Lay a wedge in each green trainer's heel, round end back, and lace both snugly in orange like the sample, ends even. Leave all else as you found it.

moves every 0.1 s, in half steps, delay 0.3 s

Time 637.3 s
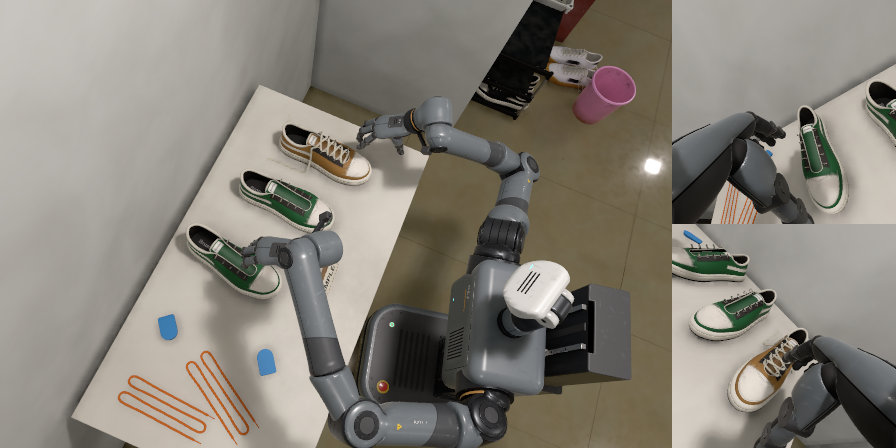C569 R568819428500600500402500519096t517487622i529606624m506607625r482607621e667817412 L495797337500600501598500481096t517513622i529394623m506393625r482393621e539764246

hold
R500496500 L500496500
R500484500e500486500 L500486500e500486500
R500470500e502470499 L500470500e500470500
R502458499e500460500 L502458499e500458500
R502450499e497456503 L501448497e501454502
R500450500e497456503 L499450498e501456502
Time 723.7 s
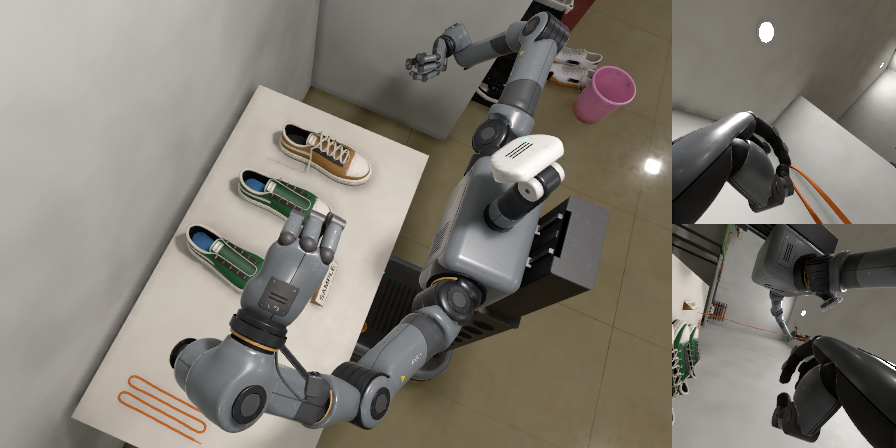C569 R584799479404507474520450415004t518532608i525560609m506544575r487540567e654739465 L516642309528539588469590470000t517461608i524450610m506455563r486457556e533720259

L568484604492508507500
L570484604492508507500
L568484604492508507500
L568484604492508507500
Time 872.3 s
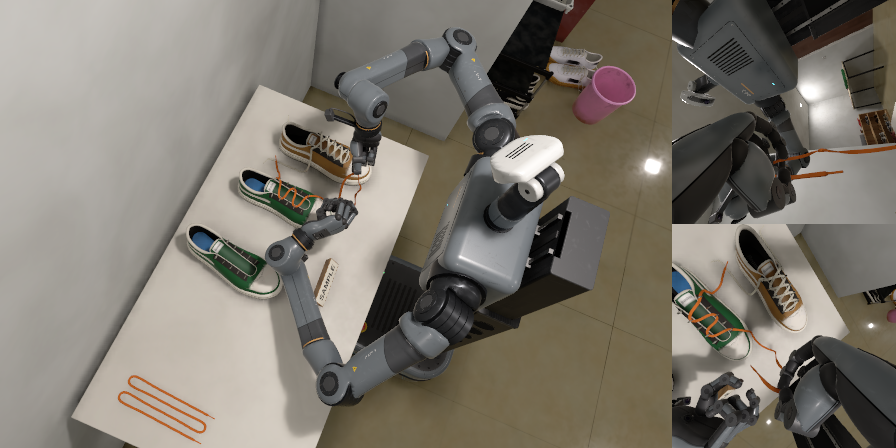C569 R545794392496562422522577560000t517539607i524551609m506545564r486543556e607765470 L537810382526507596415550519003t517468607i525440609m506456575r487460566e536803265

hold
hold
hold
hold
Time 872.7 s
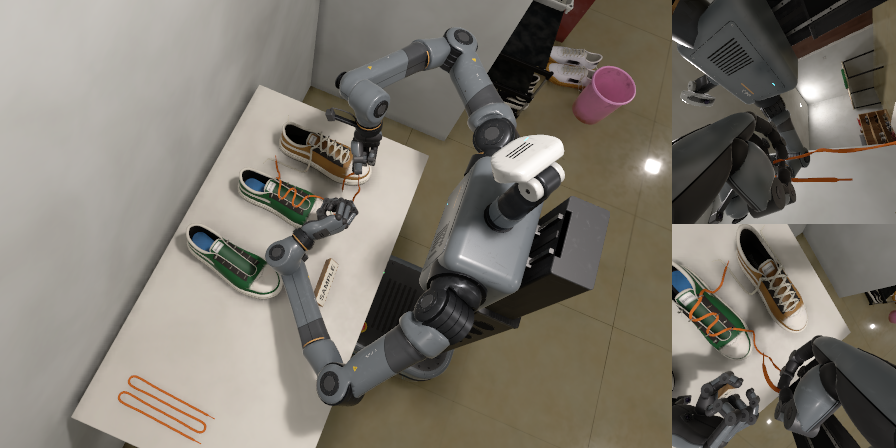C569 R545794393496562421522577560000t517539607i524551609m506545564r486543556e607765470 L537810382526507596415550519003t517468607i525440609m506456575r487460566e536803265

hold
hold
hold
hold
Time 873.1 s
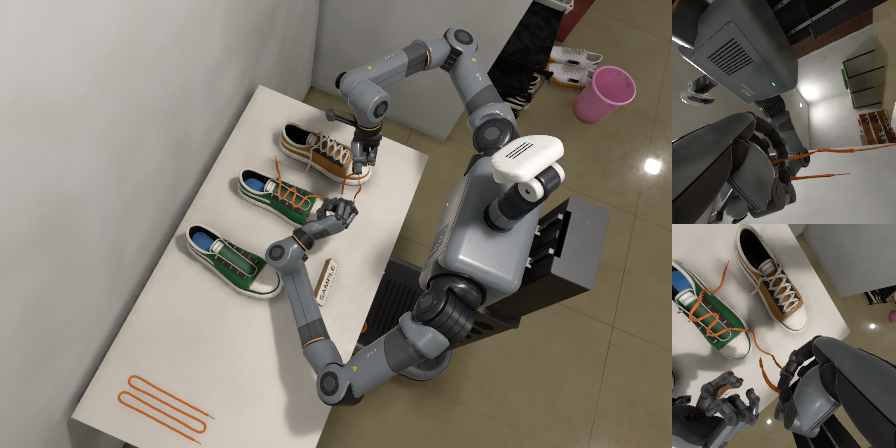C569 R546794393496562421522577560000t517539607i524551609m506545564r486543556e607765470 L537810382526507596415550519003t517468607i525440609m506456575r487460566e536803265

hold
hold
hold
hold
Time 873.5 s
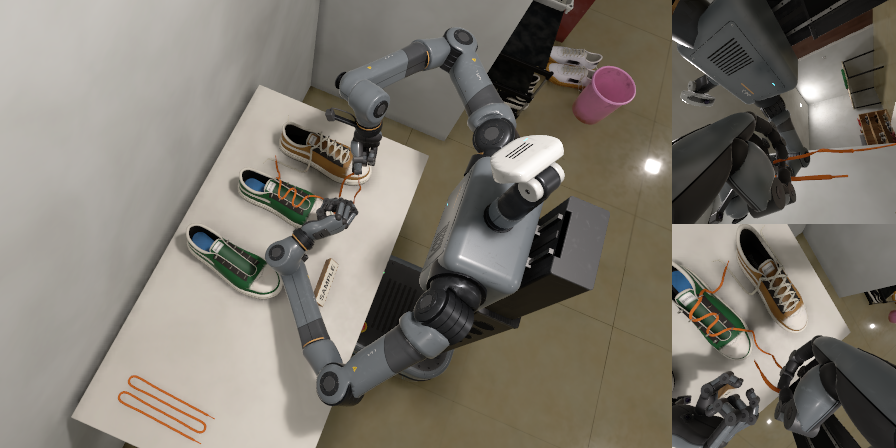C569 R546794393496562422522577560000t517539607i524551609m506545564r486543556e607765470 L537810382526507596415550519003t517468607i525440609m506456575r487460566e536803265

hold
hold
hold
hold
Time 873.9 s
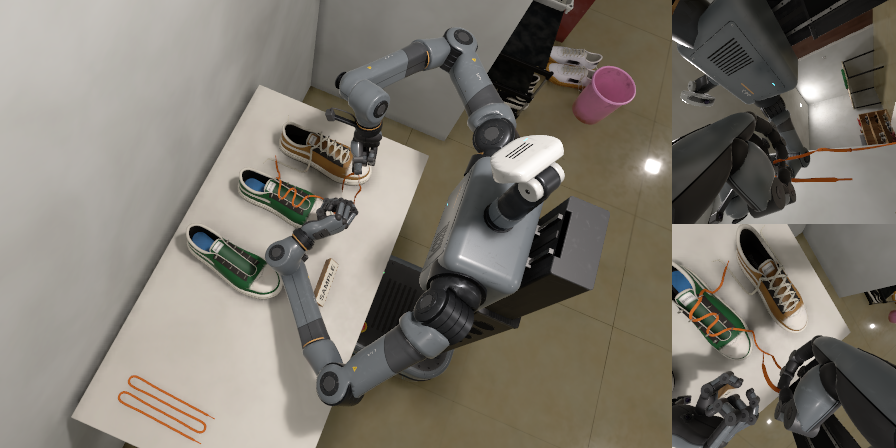C569 R546794393496562422522577560000t517539607i524551609m506545564r486543556e607765470 L537810382526507596415550519003t517468607i525440609m506456575r487460566e536803265

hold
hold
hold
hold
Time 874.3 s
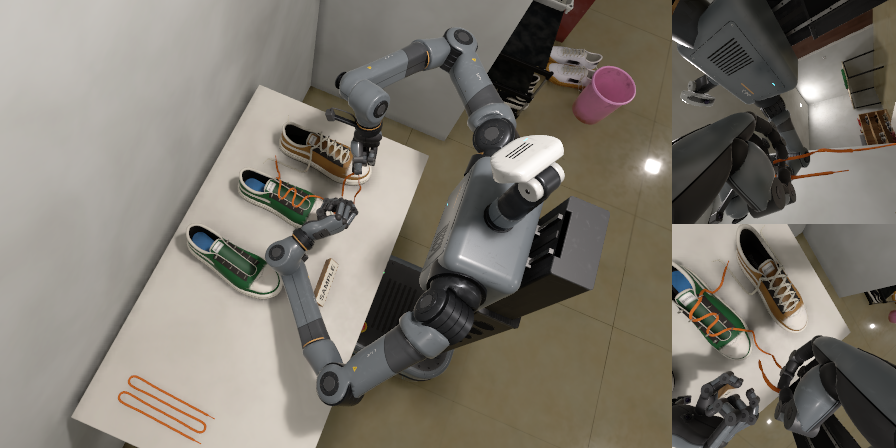C569 R546794393496562422522577560000t517539607i524551609m506545564r486543556e607765470 L537810382526507596415550519003t517468607i525440609m506456575r487460566e536803265

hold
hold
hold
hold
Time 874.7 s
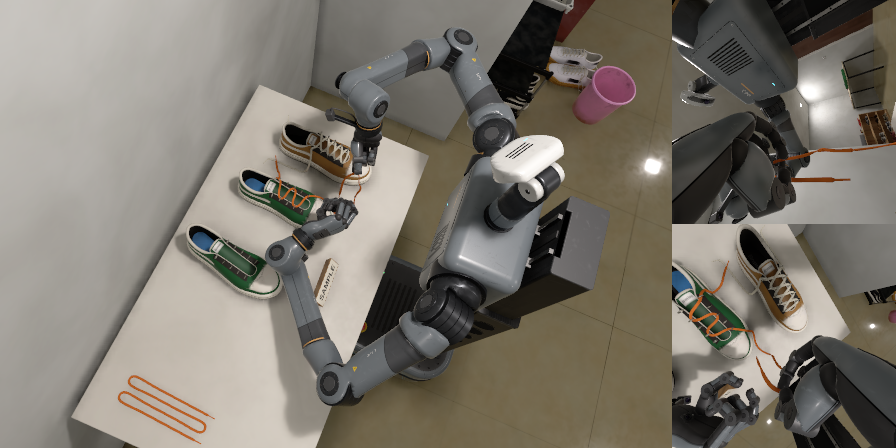C569 R546794393496562422522577560000t517539607i524551609m506545564r486543556e607765470 L537810382526507596415550519003t517468607i525440609m506456575r487460566e536803265

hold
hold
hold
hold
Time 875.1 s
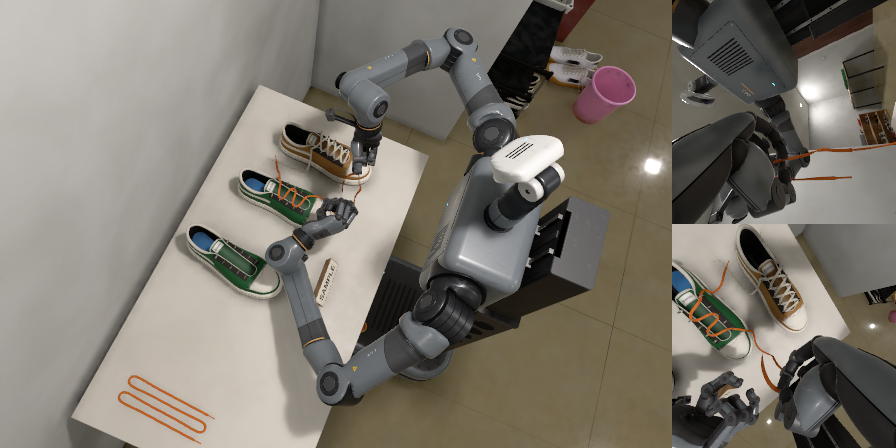C569 R546794393496562422522577560000t517539607i524551609m506545564r486543556e607765470 L537810382526507596415550519003t517468607i525440609m506456575r487460566e536803265

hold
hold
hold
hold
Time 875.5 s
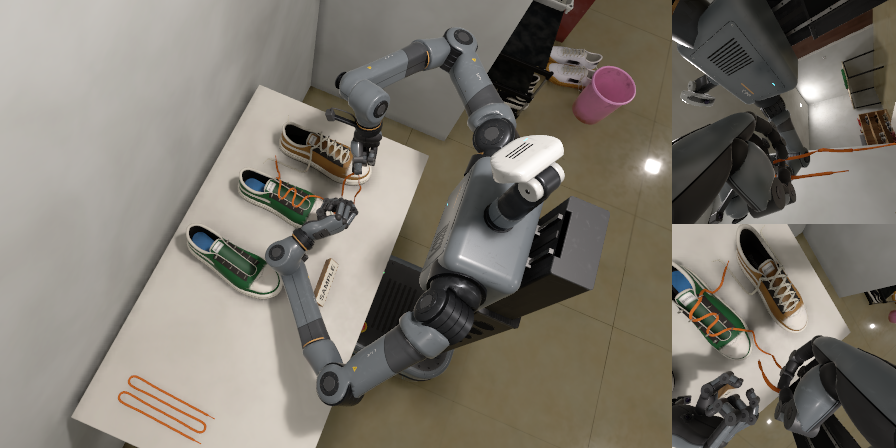C569 R546794393496562422522577560000t517539607i524551609m506545564r486543556e607765470 L537810382526507596415550519003t517468607i525440609m506456575r487460566e536803265

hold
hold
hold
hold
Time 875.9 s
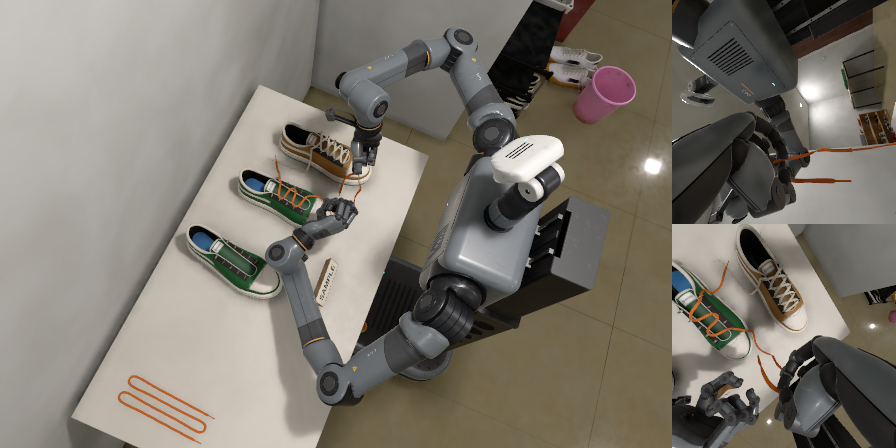C569 R546794393496562422522577560000t517539607i524551609m506545564r486543556e607765470 L537810382526507596415550519003t517468607i525440609m506456575r487460566e536803265

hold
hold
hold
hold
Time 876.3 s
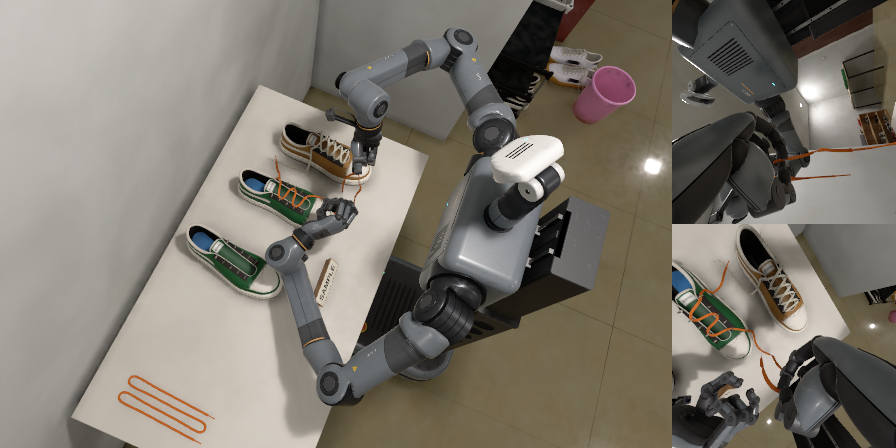C569 R546794393496562422522577560000t517539607i524551609m506545564r486543556e607765470 L537810382526507596415550519003t517468607i525440609m506456575r487460566e536803265

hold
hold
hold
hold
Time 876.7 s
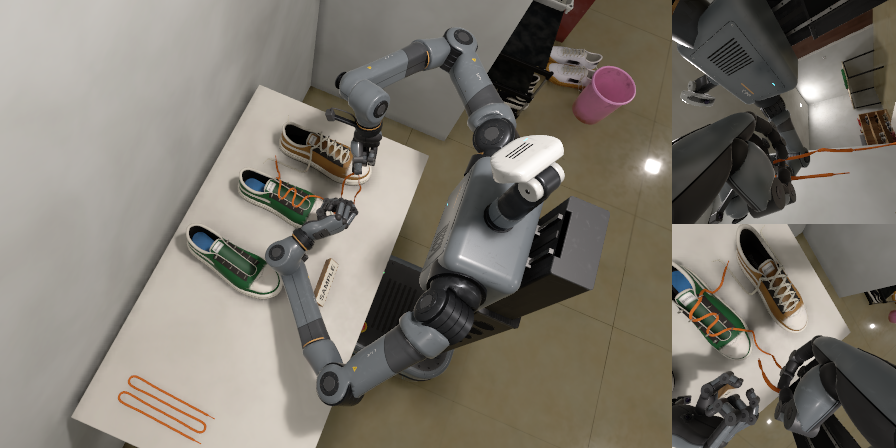C569 R546794393496562422522577560000t517539607i524551609m506545564r486543556e607765470 L537810382526507596415550519003t517468607i525440609m506456575r487460566e536803265

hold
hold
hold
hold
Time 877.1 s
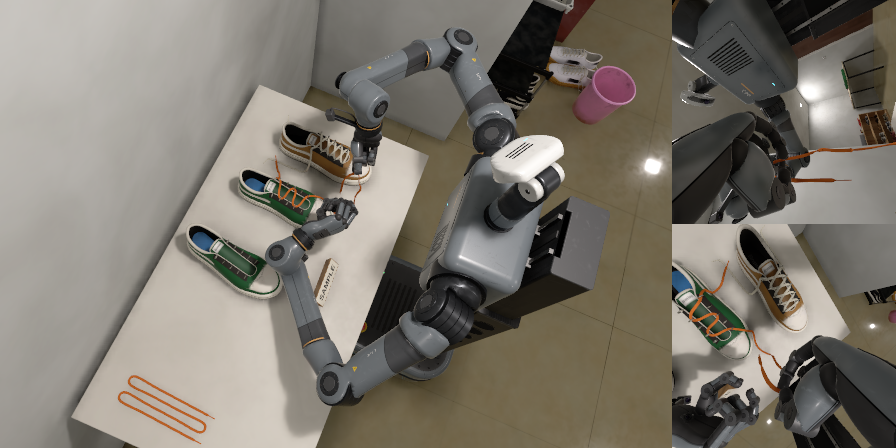C569 R546794393496562422522577560000t517539607i524551609m506545564r486543556e607765470 L537810382526507596415550519003t517468607i525440609m506456575r487460566e536803265

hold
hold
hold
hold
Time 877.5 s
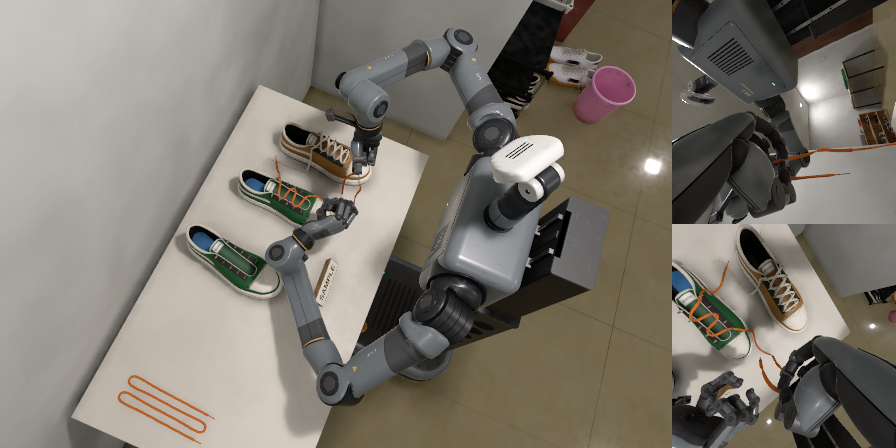C569 R546794393496562422522577560000t517539607i524551609m506545564r486543556e607765470 L537810382526507596415550519003t517468607i525440609m506456575r487460566e536803265

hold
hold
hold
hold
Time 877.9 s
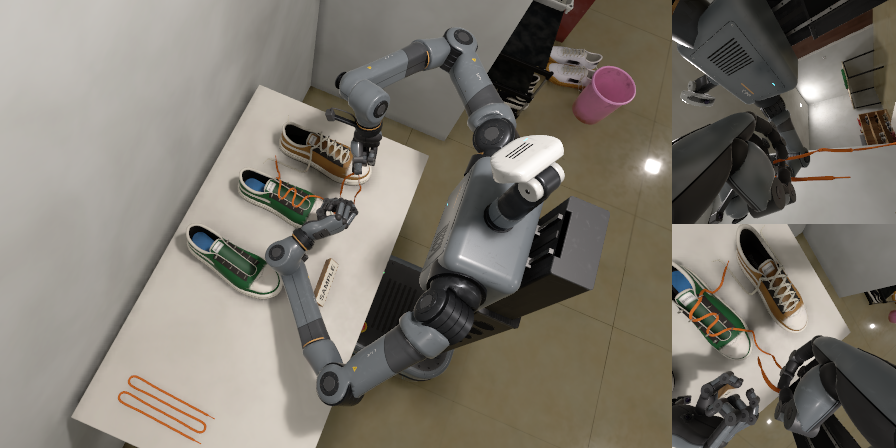C569 R546794393496562422522577560000t517539607i524551609m506545564r486543556e607765470 L537810382526507596415550519003t517468607i525440609m506456575r487460566e536803265

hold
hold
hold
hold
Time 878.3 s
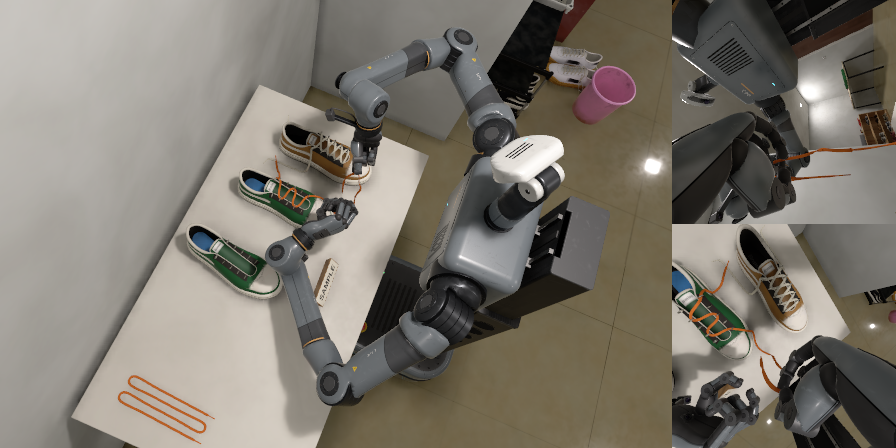C569 R546794393496562422522577560000t517539607i524551609m506545564r486543556e607765470 L537810382526507596415550519003t517468607i525440609m506456575r487460566e536803265

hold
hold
L501500502
L502506523
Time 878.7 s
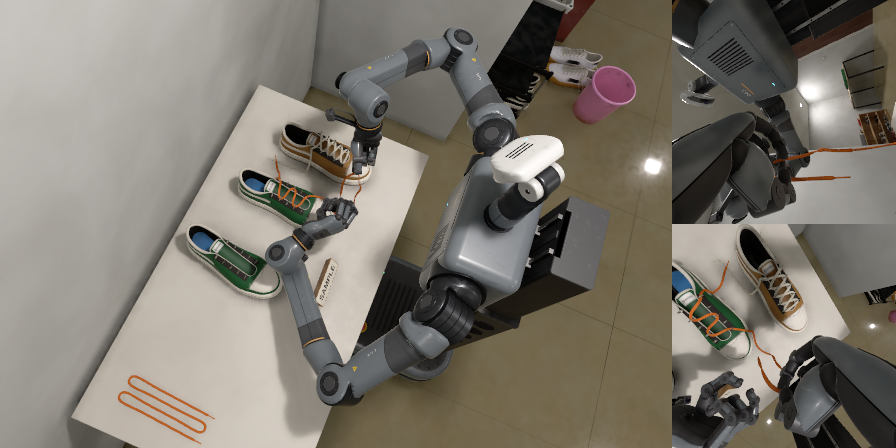C569 R546794393496562422522577560000t517539607i524551609m506545564r486543556e607765470 L537810382526507596415550519003t517468607i525440609m506456575r487460566e536803265

L504512543
L506510549
L506506543
L509504533
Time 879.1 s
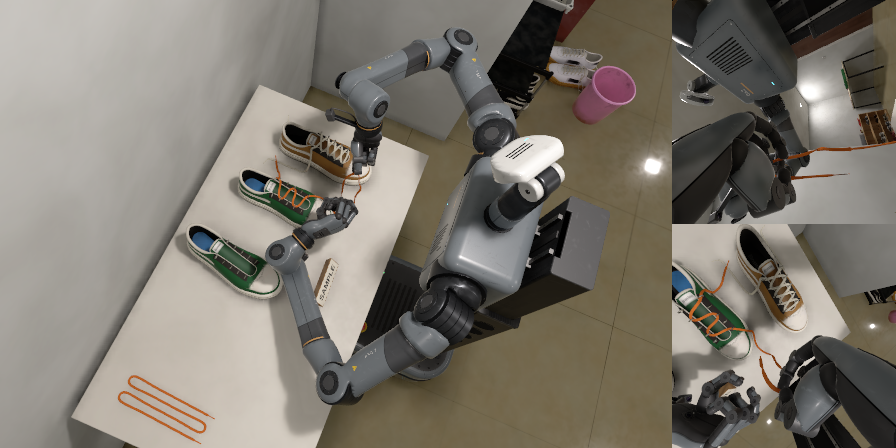C569 R546794392496562422522577560000t517539607i524551609m506545564r486543556e607765470 L537811385526507596415550519003t517468607i525440609m506456575r487460566e535804269

L508502525
L505500513
L501500504
hold
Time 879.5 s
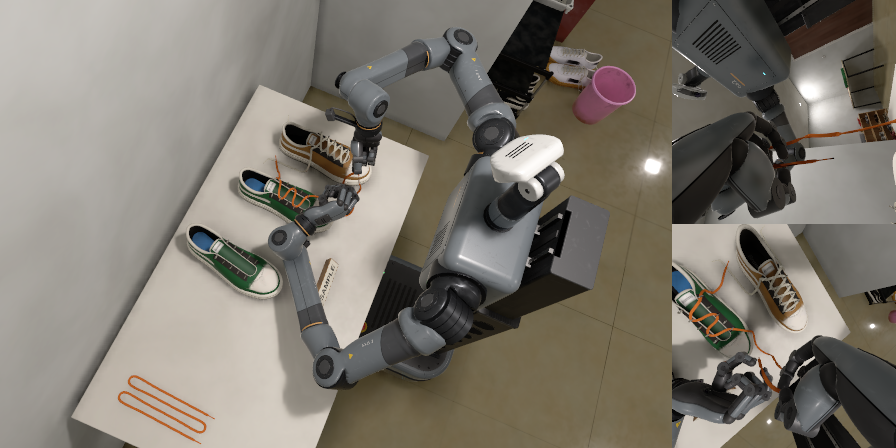C569 R546794393496562422522577560000t517539607i524551609m506545564r486543556e607765470 L539812394526507596416550520003t517468607i525440609m506456575r487460566e534807275

hold
hold
hold
hold
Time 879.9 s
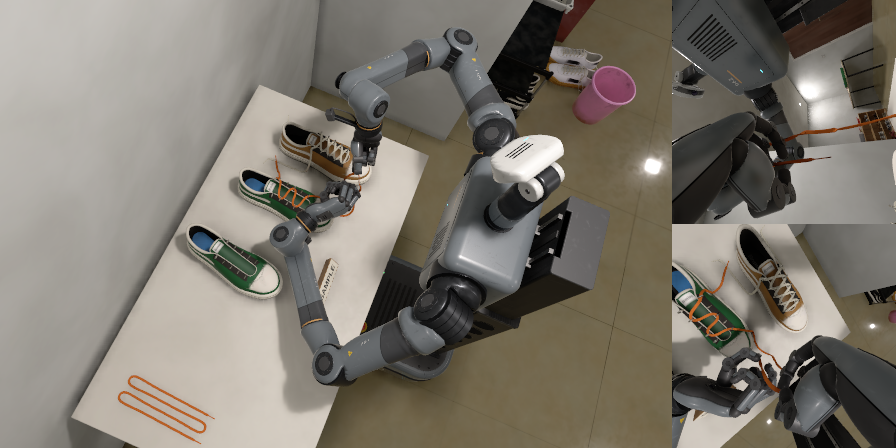C569 R546794393496562422522577560000t517539607i524551609m506545564r486543556e607765470 L539812395526507596415550519003t517468607i525440609m506456575r487460566e534807275

hold
hold
Rt501506497 Lt500497500i500504500
Ri500494496 Lt500496500
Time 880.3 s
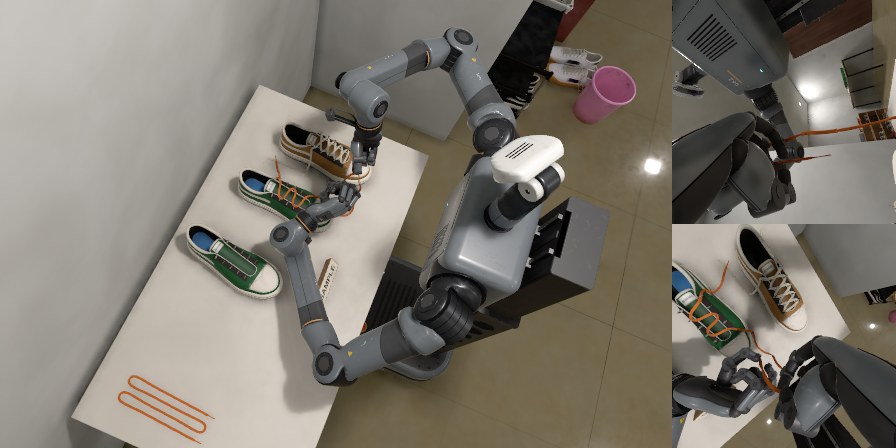C569 R546794393496562421522577560000t517539607i524551609m506545564r486543556e607765470 L539812395526507596415550519003t517468607i525440609m506456575r487460566e534807275

Li500504500
Lt500497500i500505500
Rt501505498 Lt500497500
Ri500494497 Lt500497500i500505500
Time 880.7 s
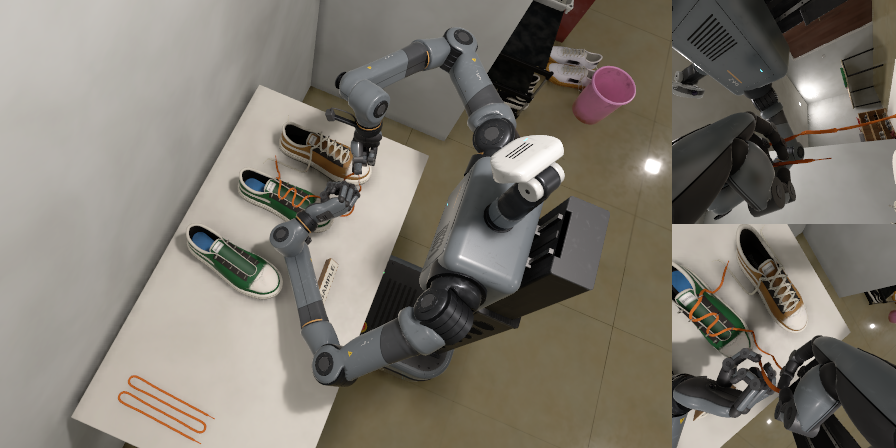C569 R546794393496562422522577560000t517539607i524551609m506545564r486543556e607765470 L539812395526507596415550519000t517465607i525443609m506456575r487460566e534807275

Lt500497500
Lt500496500i500505499
Lt500496500i500505499
Lt500496500
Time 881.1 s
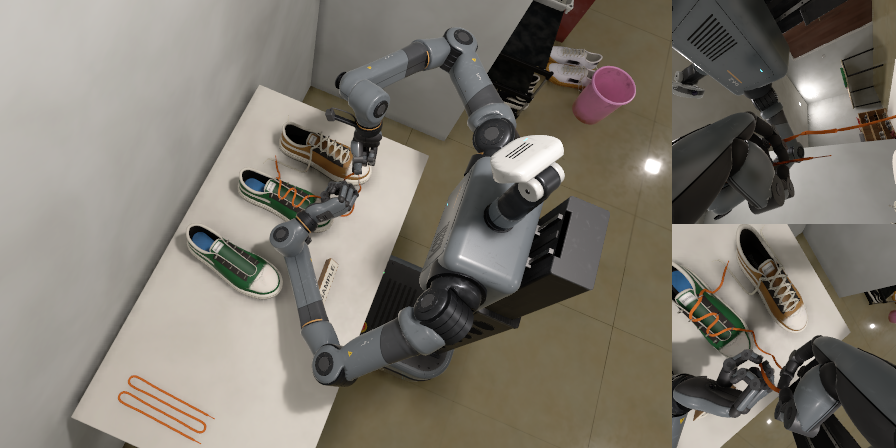C569 R546794393496562422522577560000t517539608i524550609m506545564r486543556e607765470 L539812395526507596415550519000t517462608i524448609m506456575r487460566e534807275

Lt500498498i500503498
Lt501495497i500505497m500500497r500500497
Lt501494496i500506496
Lt501494497m500500497r500500497
R501502502 L500500500494504507500m500500497r500500497
R503508507499498496500 L498504501482510524500m500500497r500500497
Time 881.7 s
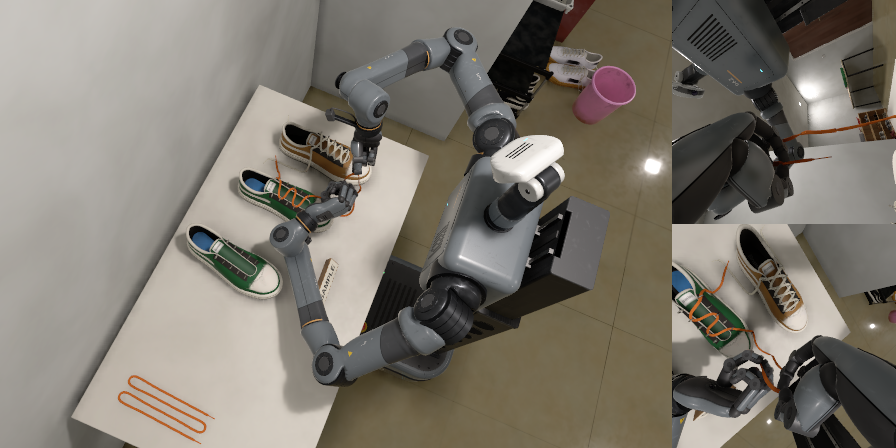C569 R546794393496562422522577560000t517539608i524550610m506545564r486543556e607765470 L539812395526507596415550519000t517461608i524450609m506456573r487459564e534807275

R507514512496496491500 L497506499471516537500m500500497
R508518516494496490500 L497506499468518540500m500500497r500500497
R509522518495496491500 L497506499467518543500m500500497
R509524518495496491500 L497508499465518543500m500500497r500499497
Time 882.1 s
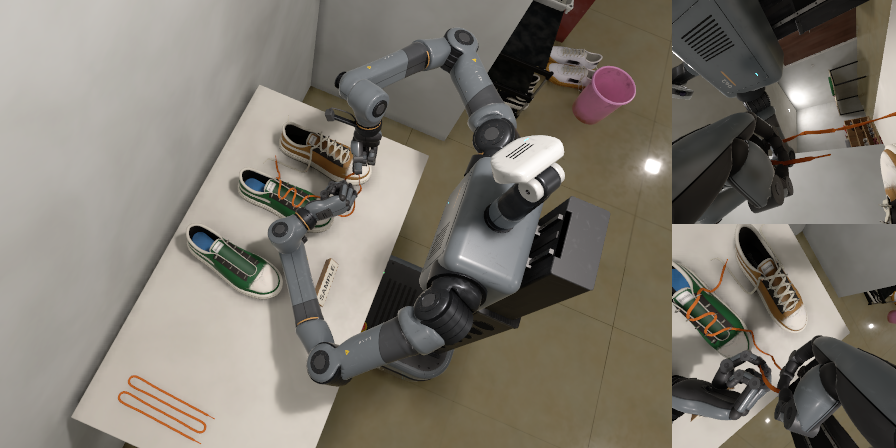C569 R546796394499561421524577559000t517539608i524550610m506545564r486543556e608765471 L539814395530523593410538520000t517461607i524450609m506456569r487459561e528800276

R508528516496496491500 L497512497467518543500m500500497
R506534515496496491500 L495514498467518541500m500500497
R504538516495496491500 L495516498467518541500m500499498r500499499
R502540516495494491500 L497516497467518543500
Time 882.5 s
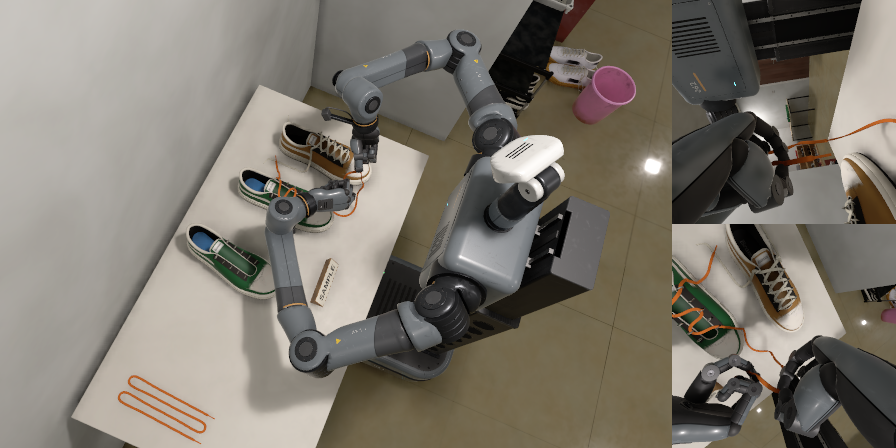C569 R548801398505558418527578557000t517539608i524550610m506545564r486543556e611768471 L539817394529553579404514526000t517461607i524450608m506456566r487459558e518784282

R502542516495496491500 L497516497467518543500r500499499
R501544513496496491500 L497516497465518543500
R498544511496496491500 L497518497465518543500
R495546510495496491500 L499518496467518541500
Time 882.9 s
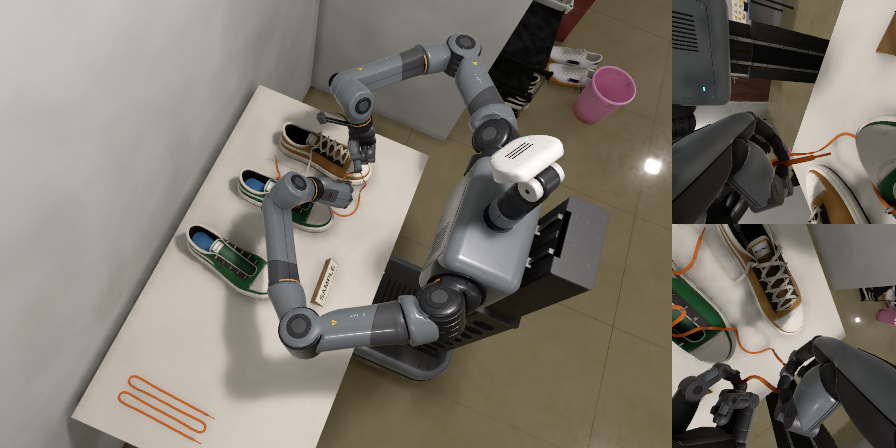C569 R549811402513553416531578554000t517539608i524550610m506545564r486543556e613771471 L537822393515581557409489540000t517461607i524450608m506455564r486458557e512770292

R494548507495496491500 L499520496467518541500e501446575
R490554502496496491500 L496526495467518543500e507450579
R487558499496496491500 L493534494467518543500
R483562494496496491500 L492542490467516543500
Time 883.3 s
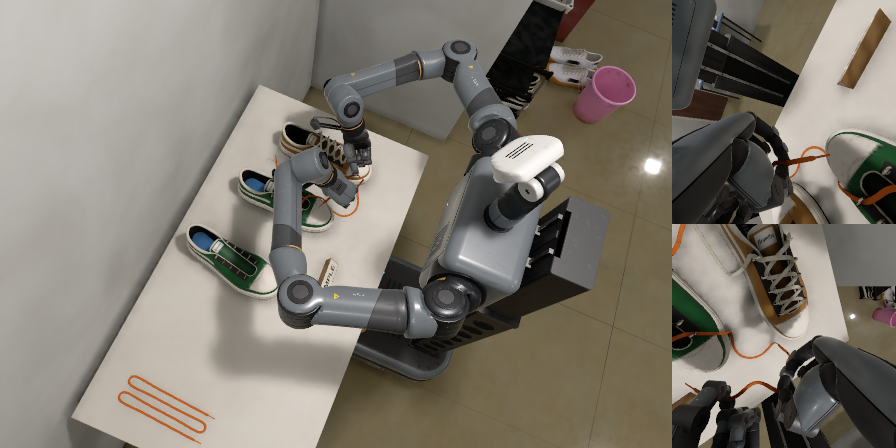C569 R548821403519549415535578552000t517539608i524550610m506545564r486543556e611776469 L535827391493594534421474556000t517461607i524450608m506455564r486457556e511758307

R479566489495496491500 L489546489467516543500
R476566488495496493500 L489548487467518541500
R480554488498498494500 L490540491473516534500
R491528493499500496500 L496520495486508520500
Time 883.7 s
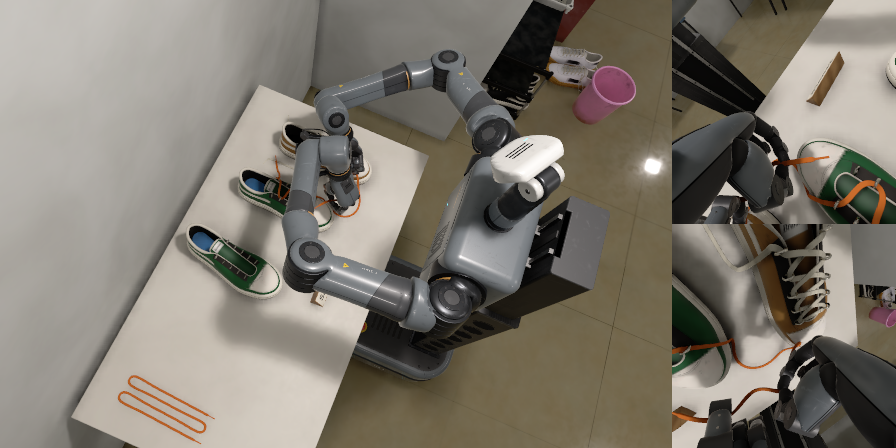C569 R545833402525544414538577551000t517539608i524550610m506545564r486543556e605783465 L533835389469594516437467570000t517461607i524450608m506455564r486457556e515752325

R497508497
hold
hold
hold
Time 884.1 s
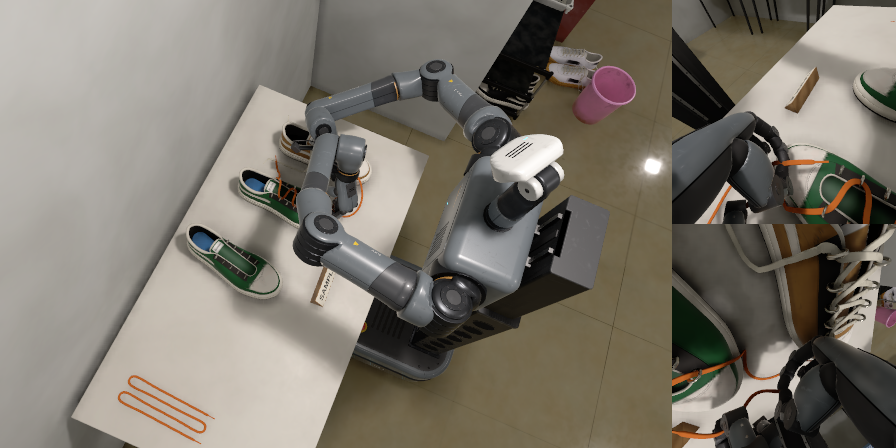C569 R543841401528542413540577550000t517539608i524550610m506545564r486543556e601787462 L531840387455589507448467579000t517461607i524450608m506455564r486457556e519752334

hold
L500500500
hold
Le510474513
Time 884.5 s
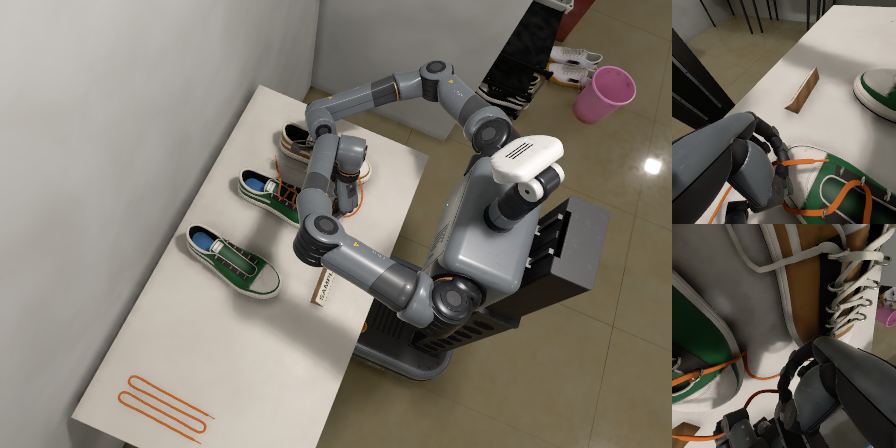C569 R542841401527542413540577550000t517539608i524550610m506545564r486543556e601787462 L531840387455589507448467579000t517461607i524450608m506455564r486457556e519752334

Le518448525
Le528436532
L500500500e532438533
Le536444533
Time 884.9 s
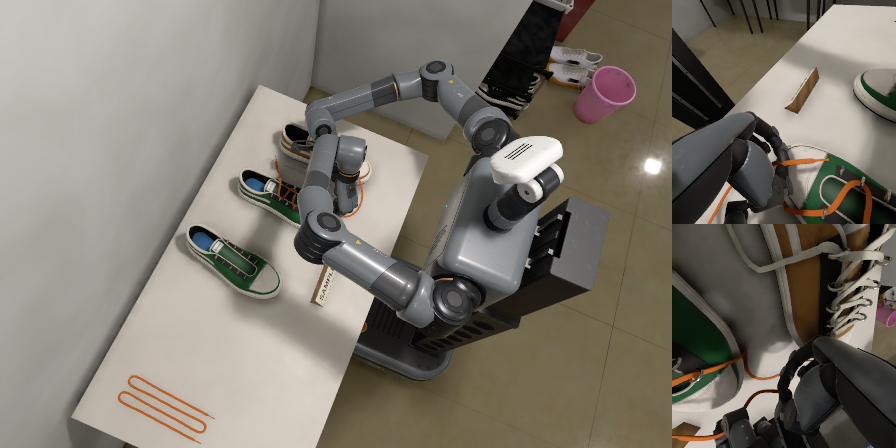C569 R542840401527542413540577550000t517539608i524550610m506545564r486543556e601787463 L531840387455589507448467579000t517461607i524450608m506455564r486457556e521747337

Le541446533
L499500498e543452533
R498502501510500503500 L497506497499508503500e531474524
R496504500519498505500 L492514497498518507500e511500513
